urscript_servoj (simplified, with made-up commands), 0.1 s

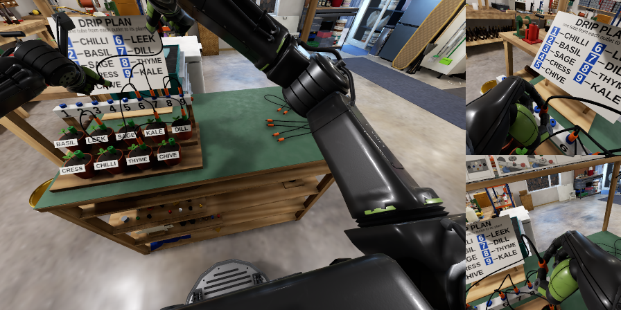R joints 103 4 -62 75 36 -89 109, 625 64 413, 55 53 -65, 78 -60 17, 2, tips 18 33 107, 18 56 108, 7 45 63, -11 43 56, -22 42 51. L joints 101 45 -89 81 48 -64 117, 708 294 261, 64 -36 -68, -52 -85 -4, 3, tips 18 -33 107, 18 -57 108, 7 -45 62, -10 -43 56, -22 -42 51. Torso joints 374. Base. Camera 101 -14 491, 65 -14 -74, -21 -98 0
right: servoj([1.7900, 0.0724, -1.0771, 1.3098, 0.6293, -1.5446, 1.9082])
right: rq_move(249)
right: set_thumb([0.018, 0.033, 0.107])
right: set_index([0.018, 0.056, 0.108])
right: set_middle([0.007, 0.045, 0.063])
right: set_ring([-0.011, 0.043, 0.056])
right: set_little([-0.022, 0.042, 0.051])
left: servoj([1.7628, 0.7937, -1.5503, 1.4082, 0.8446, -1.1182, 2.0474])
left: rq_move(248)
left: set_thumb([0.018, -0.033, 0.107])
left: set_index([0.018, -0.057, 0.108])
left: set_middle([0.007, -0.045, 0.062])
left: set_ring([-0.010, -0.043, 0.056])
left: set_little([-0.022, -0.042, 0.051])
set_torso([0.374])
set_base([0.000, 0.000, 0.0000])

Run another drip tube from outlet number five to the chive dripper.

right: servoj([1.8607, -0.0098, -1.0676, 1.1551, 0.6614, -1.5170, 1.8660])
right: rq_move(255)
right: set_thumb([0.018, 0.040, 0.103])
right: set_index([0.020, 0.047, 0.103])
right: set_ring([-0.010, 0.043, 0.056])
right: set_little([-0.021, 0.041, 0.051])
left: servoj([1.7027, 0.7643, -1.5588, 1.3370, 0.8465, -1.0491, 2.0597])
left: rq_move(255)
left: set_thumb([0.018, -0.040, 0.104])
left: set_index([0.020, -0.048, 0.102])
left: set_little([-0.021, -0.041, 0.052])
set_base([0.000, 0.000, 0.0001])
